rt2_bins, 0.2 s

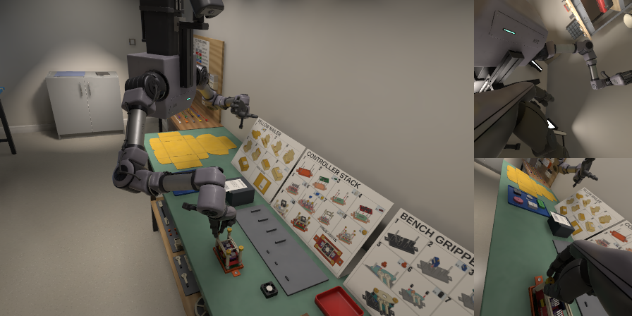R 443 -423 90, 1 0 -100, -2 100 0, 12, tips 15 34 125, 22 62 125, 5 59 125, -11 40 66, -27 38 60. L 359 107 349, 74 -64 18, 65 65 -39, 96, tips 15 12 123, 26 -105 124, 5 -106 125, -16 -106 122, -40 -102 103. Base. Camera 694 -1106 727, -26 86 -44, 94 32 7

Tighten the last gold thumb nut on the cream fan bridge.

0 128 127 128 128 128 57 255 129 138 124 127 123 126 128 124 126 128 128 126 128 128 126 128 128 128 128 128 128 0 128 128 128 128 128 128 128 128 128 128 128 128 128 128 128 128 128 128
